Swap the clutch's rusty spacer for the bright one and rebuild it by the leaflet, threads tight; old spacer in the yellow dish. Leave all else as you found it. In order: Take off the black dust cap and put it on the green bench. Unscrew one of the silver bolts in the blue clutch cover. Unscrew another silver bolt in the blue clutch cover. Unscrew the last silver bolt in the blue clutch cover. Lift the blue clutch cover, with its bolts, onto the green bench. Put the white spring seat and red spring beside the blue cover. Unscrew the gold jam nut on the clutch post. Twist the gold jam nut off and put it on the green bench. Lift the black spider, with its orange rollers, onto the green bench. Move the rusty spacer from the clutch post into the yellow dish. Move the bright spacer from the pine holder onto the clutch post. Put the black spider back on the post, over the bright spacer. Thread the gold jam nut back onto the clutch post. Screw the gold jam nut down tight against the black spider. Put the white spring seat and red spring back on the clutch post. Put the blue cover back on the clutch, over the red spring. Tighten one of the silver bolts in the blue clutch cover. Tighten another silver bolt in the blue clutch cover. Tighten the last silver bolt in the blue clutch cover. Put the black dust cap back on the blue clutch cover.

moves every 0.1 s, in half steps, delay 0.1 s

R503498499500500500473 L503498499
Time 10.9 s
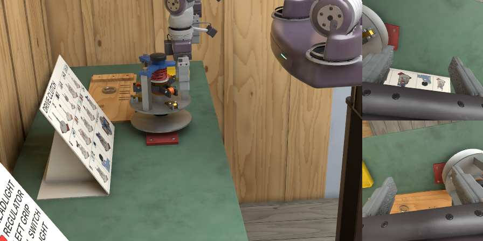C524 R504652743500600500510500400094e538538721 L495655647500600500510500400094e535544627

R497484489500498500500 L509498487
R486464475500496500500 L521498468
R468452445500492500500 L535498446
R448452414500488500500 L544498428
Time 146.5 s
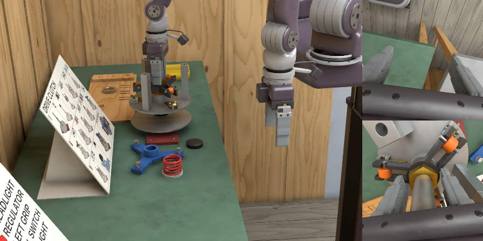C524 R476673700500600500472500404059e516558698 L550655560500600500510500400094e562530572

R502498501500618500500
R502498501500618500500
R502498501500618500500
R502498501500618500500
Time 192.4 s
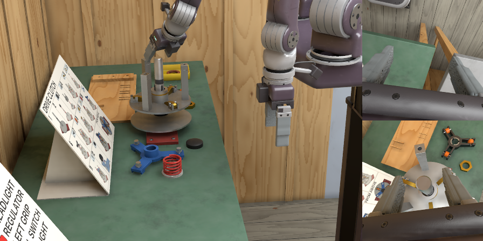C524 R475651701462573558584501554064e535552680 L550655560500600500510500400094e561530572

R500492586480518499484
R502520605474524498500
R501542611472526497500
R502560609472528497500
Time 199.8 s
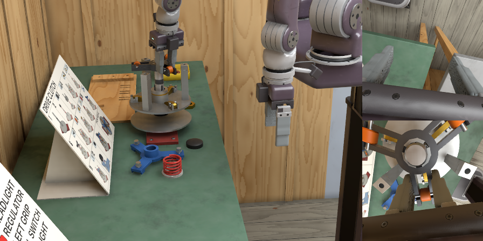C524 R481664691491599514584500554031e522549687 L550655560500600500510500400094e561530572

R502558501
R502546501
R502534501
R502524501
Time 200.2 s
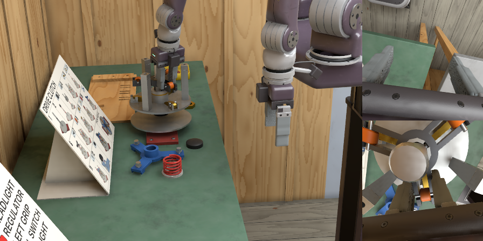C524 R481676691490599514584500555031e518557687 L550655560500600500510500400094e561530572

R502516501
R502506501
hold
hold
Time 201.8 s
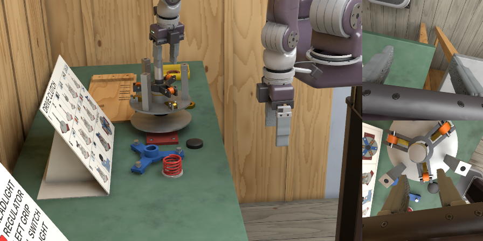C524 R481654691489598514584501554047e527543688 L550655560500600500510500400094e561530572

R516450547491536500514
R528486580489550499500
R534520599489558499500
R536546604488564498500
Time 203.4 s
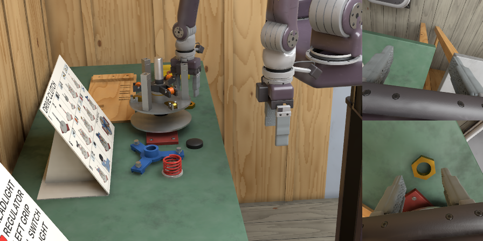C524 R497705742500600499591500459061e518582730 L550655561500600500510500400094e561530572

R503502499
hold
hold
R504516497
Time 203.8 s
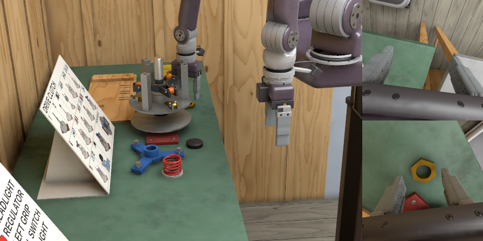C524 R497705742499600500591501459061e518582730 L550655561500600500510500400094e561530572

R505532496
R505536496
R503530499
R503518499
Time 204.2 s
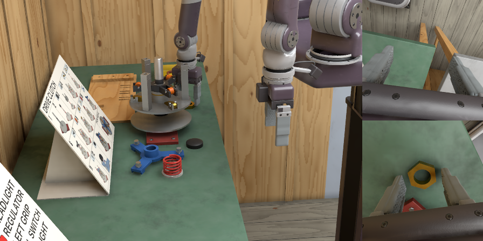C524 R497711741500600500591500459061e517587730 L550655561500600500510500400094e561530572

hold
hold
hold
R502498501501500498460
R502498501501500498460
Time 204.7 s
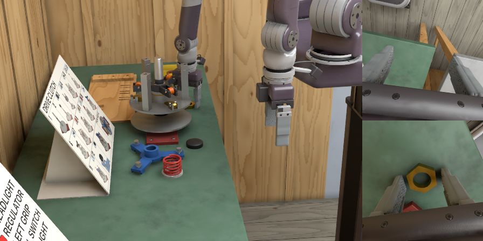C524 R498713741500600500591500459060e517590730 L550655561500600500510500400094e561530572

R503498499500502500460
R503498499499500502490
R502498501500500500490
R500498500500500500490
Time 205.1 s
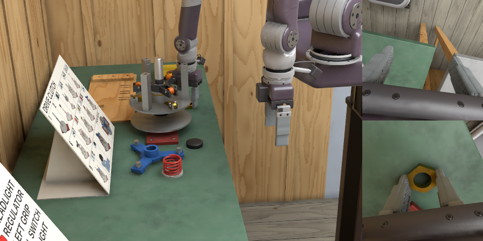C524 R498713741500600500591500459043e517590730 L550655561500600500510500400094e561530572

hold
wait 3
R503498499
hold
hold
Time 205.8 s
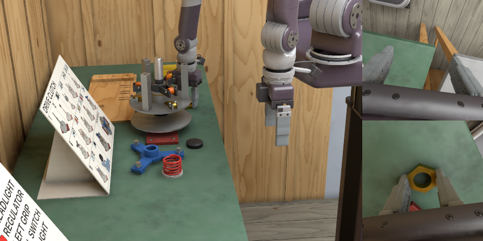C524 R498713741500600500591500459043e517590730 L550655561500600500510500400094e561530572

R503472499500492500500
R501444498500482500500
R498410495500464500500
R497388489500446500500
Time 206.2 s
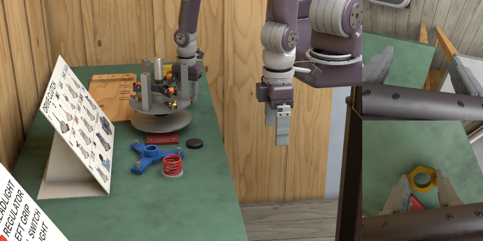C524 R497702741499600501596501472043e518579729 L550655561500600500510500400094e561530572

R493378483498438499500
R489378474499436497500
R483378464499434497500
R477382457498434499500
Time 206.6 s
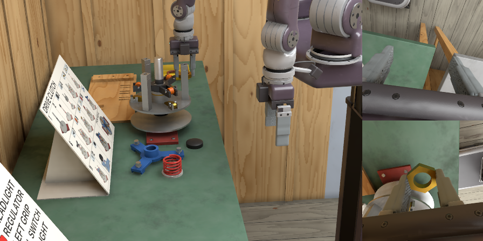C524 R495680737500600501599500512043e522562724 L550655561500600500510500400094e561530572

R472388445498434499500
R467398433498434499500
R460410421498434499500
R454422411498434499500
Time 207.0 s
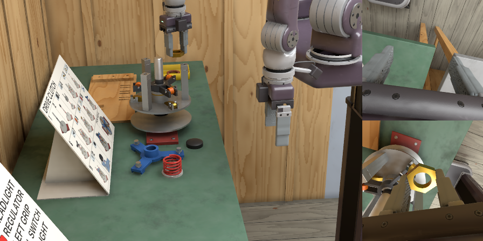C524 R489657724499600501582500557043e528545713 L550655561500600500510500400094e561530572

R451444404498436499500
R451466404498440499500
R460494425498452499500
R474514450497466501500
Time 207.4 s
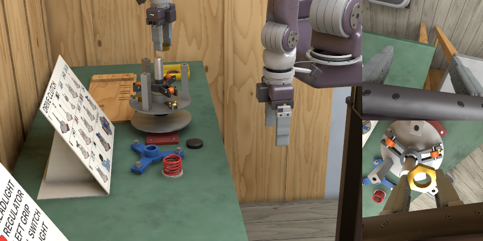C524 R478647704500600501549499587043e528541700 L550655560500600500510500400094e561530572

R488516476497482501500
hold
R503498499499498502500
hold
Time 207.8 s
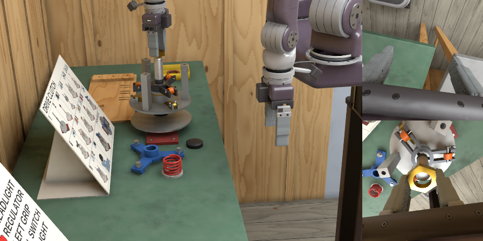C524 R476650700500600500539500592043e525543697 L550655561500600500510500400094e561530572

R502498501
hold
hold
hold
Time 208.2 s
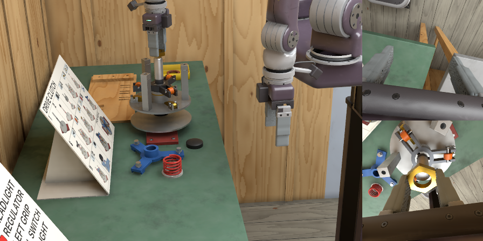C524 R476650700500600500538500592043e525543697 L550655560500600500510500400094e561530572

R501500503
hold
R502498501
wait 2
R504512500
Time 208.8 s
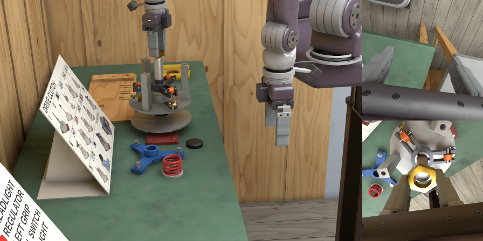C524 R476650700500600500538500592043e524543697 L550655560500600500510500400094e561530572

R505528498
R504548497
R503562499500500500500
R502568501
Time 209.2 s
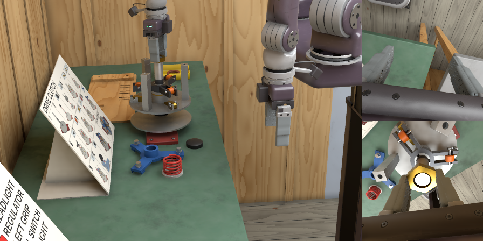C524 R476656700500600500538500592043e522547697 L550655560500600500510500400094e561530572

R502568501
R502554501
R504536500
R504516500
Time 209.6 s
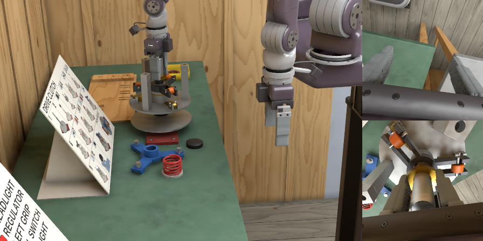C524 R476671700501600500538500592043e516556698 L550655560500600500510500400094e561530572

hold
hold
hold
R503500499500548500500
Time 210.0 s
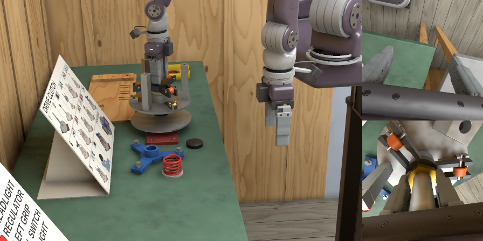C524 R476672700500600500539500592043e515558698 L550655560500600500510500400094e561530572

R503500499500596500500
R503500499500618500500
R504500502500620500500
R504500502500618500500
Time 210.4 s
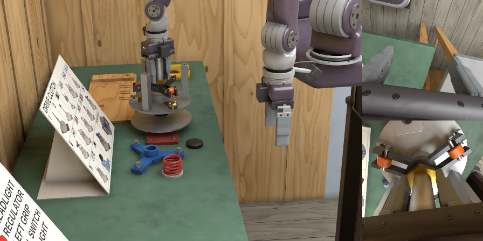C524 R476673700500600500592500539043e515558698 L550655560500600500510500400094e561530572

R504500502501618498500
R505500503501618498500
R506500501503618499500
R506500501501616498500
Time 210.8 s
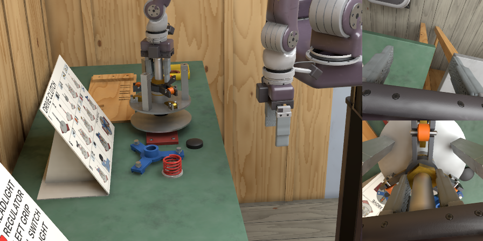C524 R476673700500600500593500464043e515558698 L550655560500600500510500400094e561530572

R508500502501616498500
R508500502501618498500
R509500500501618498500
R509500500501618498500
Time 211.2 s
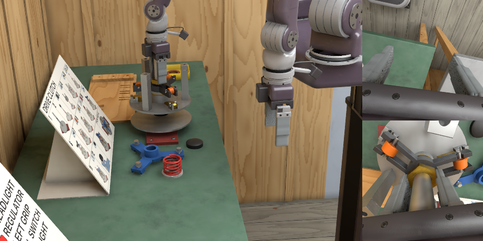C524 R475673700499600500533500406043e515558698 L550655560500600500510500400094e561530572

R510500498501618498500
R510500498501618498500
R510500498501618498500
R510500498499618497500
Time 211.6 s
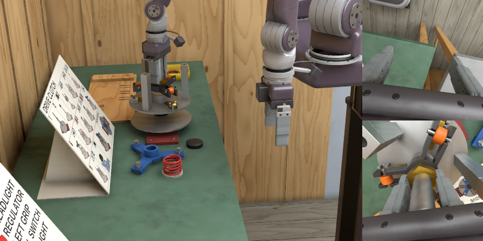C524 R475673700499600500449500414043e515558698 L550655561500600500510500400094e561530572

R509500496499616497500
R509500496499616497500
R509500496499618497500
R507500495499618497500
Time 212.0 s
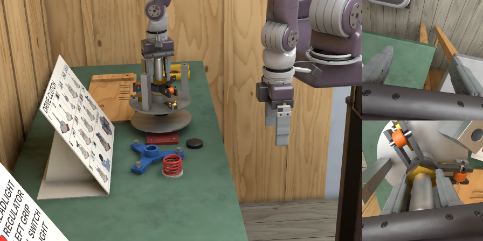C524 R476673700499600500401499484043e515558698 L550655561500600500510500400094e561530572

R507500495499618497500
R505500494499618497500
R505500496499616497500
R505500496498616499500
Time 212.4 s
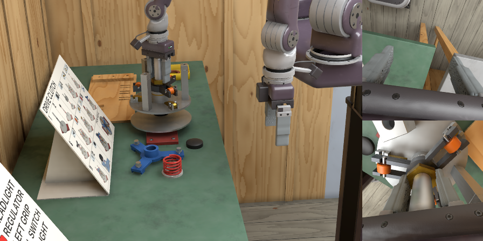C524 R476673700500600500432499573043e515558698 L550655561500600500510500400094e561530572

R505500496500610500500
R504500497498570499500
hold
hold
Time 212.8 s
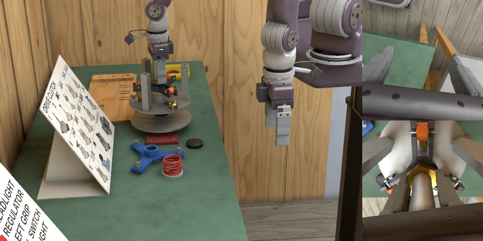C524 R476673700500600500477500597043e515558698 L550655561500600500510500400094e561530572

hold
R502500496498500499516
hold
R503500499
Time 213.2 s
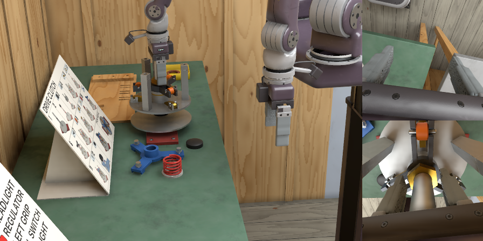C524 R476673700500600500478500597059e515558698 L550655560500600500510500400094e561530572

hold
R502498501500474500500
R502498501500430500500
R502498501500398500500
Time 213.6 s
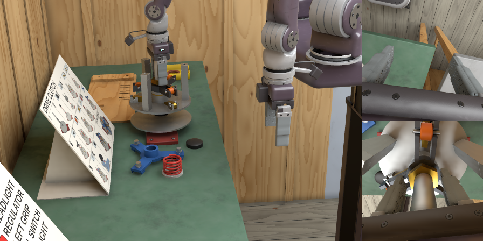C524 R476673700500600500464500593059e515558698 L550655560500600500510500400094e561530572

R502498501500390500500
R502498501497388501500
R502498501497386501500
R502498501500386500500
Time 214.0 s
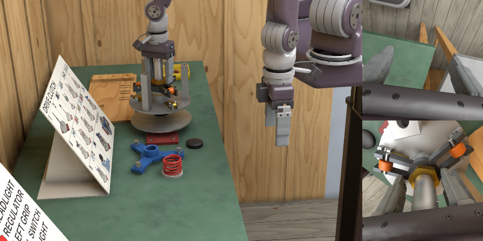C524 R476673700500600500407500537059e515558698 L550655560500600500510500400094e561530572

R503498499500388500500
R503500499498388499500
R502500501498388499500
R502498501500388500500
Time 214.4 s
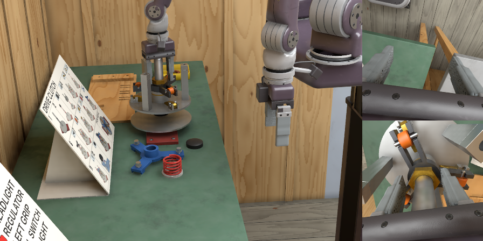C524 R476673700500600500410500456059e515558698 L550655560500600500510500400094e561530572

R502498501499386502500
R502498501498386499500
R502498501498388499500
R502498501500388500500
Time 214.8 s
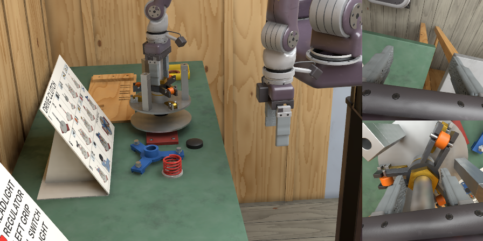C524 R476673700500600500483500402059e515558698 L550655560500600500510500400094e561530572

R502498501499386502500
R502498501500388500500
R502498501500388500500
R502500501498388499500
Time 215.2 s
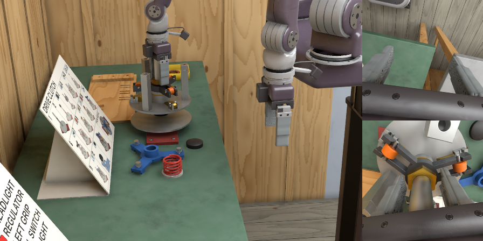C524 R476673700500600500553500415059e515558698 L550655560500600500510500400094e561530572

R502500501498388499500
R502498501499412502500
R502498501499456502500
R503498499500490500460
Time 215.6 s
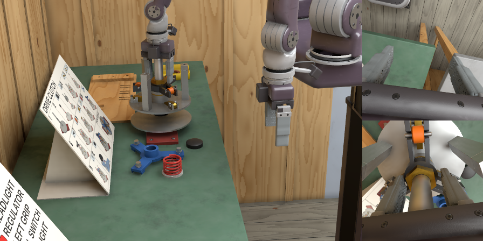C524 R476673700500600500595500470059e515558698 L550655560500600500510500400094e561530572

R503498499500500500460
R505498498500500500460
R507498499501500498490
R507498499501526498490
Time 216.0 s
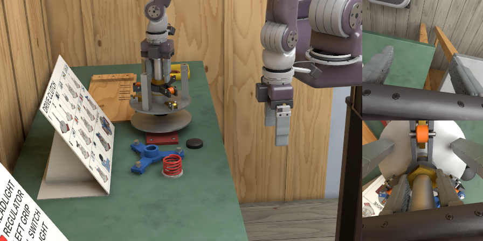C524 R476673700500600500596500471044e515558698 L550655561500600500510500400094e561530572

R505498498500570500490
R505498498500602500500
R507498499501614498500
R507498499501616498500
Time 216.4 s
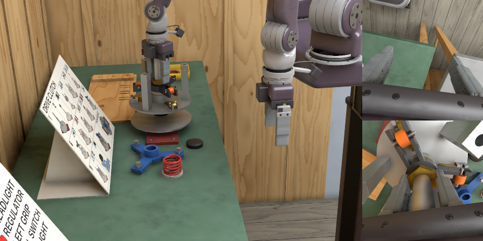C524 R476673700500600500568500427043e515558698 L550655561500600500510500400094e561530572

R507498499501614498500
R507498499501614498500
R507498499501616498500
R507498499501614498500
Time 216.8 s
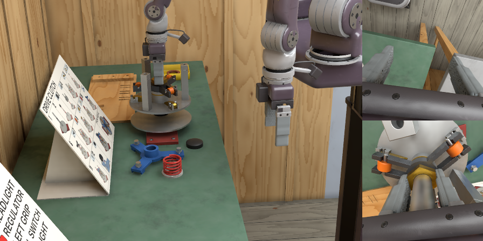C524 R476673700499600500491500400043e515558698 L550655561500600500510500400094e561530572

R507498499501614498500
R507498499501616498500
R505498498501616498500
R505498498501616498500
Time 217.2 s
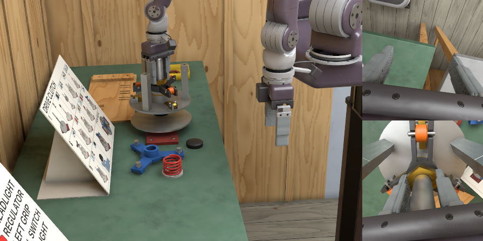C524 R476673700499600500419499441043e515558698 L550655561500600500510500400094e561530572

R505498498501614498500
R505498498501614498500
R505498498501616498500
R505498498499616497500
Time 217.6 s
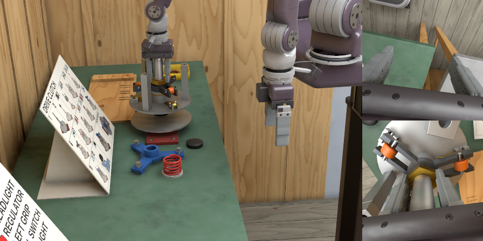C524 R476673700499600500402499519043e515558698 L550655561500600500510500400094e561530572

R505498498499616497500
R505498498499614497500
R505498498499614497500
R505498498499590497500
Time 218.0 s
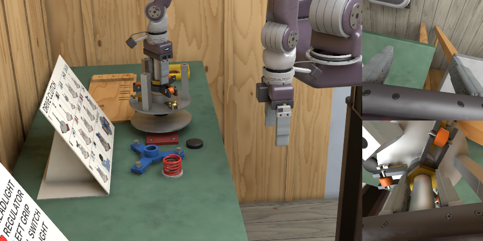C524 R476673700499600500459499591043e515558698 L550655561500600500510500400094e561530572

R505498498499546497500
hold
hold
hold
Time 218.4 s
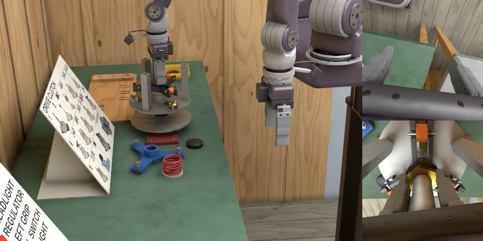C524 R476673700499600500477499597043e515558698 L550655561500600500510500400094e561530572

R505498498499500497516
hold
hold
hold
R502500501500476500500
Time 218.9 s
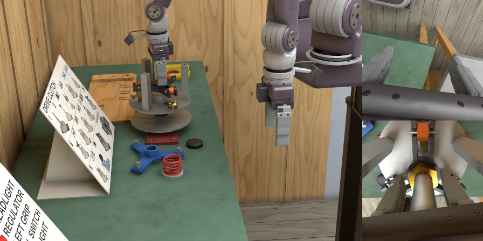C524 R476673700500600500477500597059e515558698 L550655560500600500510500400094e561530572

R502500501499432502500
R502498501497398501500
R502498501498388499500
R502498501500386500500
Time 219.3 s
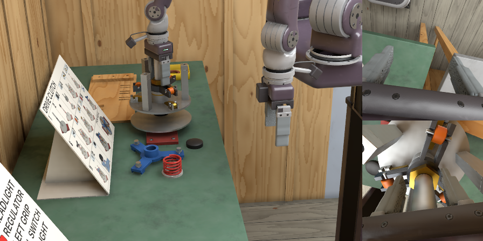C524 R476673700500600500438500579059e515558698 L550655560500600500510500400094e561530572

R502498501500386500500
R503498499500388500500
R503498499498388499500
R502498501498388499500
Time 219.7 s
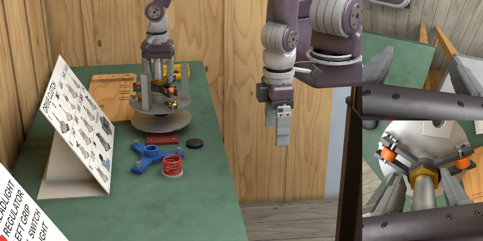C524 R476673700500600501400500507059e515558698 L550655560500600500510500400094e561530572

R501498503497388501500
R502498501497388501500
R502498501500388500500
R502500501500388500500
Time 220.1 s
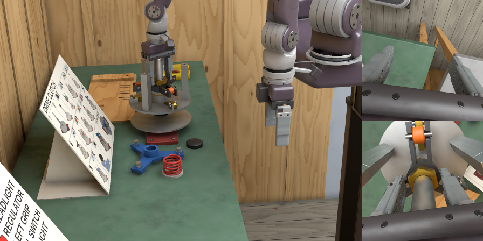C524 R476673700500600500428500430059e515558698 L550655560500600500510500400094e561530572

R503500499500388500500
R502498501500388500500
R502498501498388499500
R502498501498386499500
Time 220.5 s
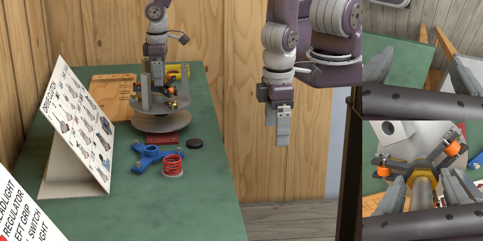C524 R476673700500600500503500400059e515558698 L550655560500600500510500400094e561530572

R502498501499386502500
R502498501499386502500
R502498501500388500500
R502498501500412500500
